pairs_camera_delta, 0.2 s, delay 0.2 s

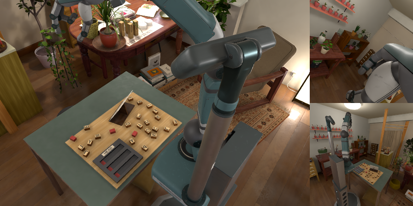R -218 -180 611, -34 71 61, -94 -30 -16, 25, tips 16 19 124, 16 74 125, 6 43 74. Base. Camera 1247, 3 -69 -72

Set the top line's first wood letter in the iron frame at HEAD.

position x=-42 y=-10 z=+119 rotation rx=-3.7 ry=+15.9 rz=+4.0 grip=+4 thumb thumb_x=+0 thumb_y=-2 thumb_z=+0 index index_x=-1 index_y=+3 index_z=+0 middle middle_x=+0 middle_y=+0 middle_z=+1 | base forward=+0 left=+0 turn_left=+0.0
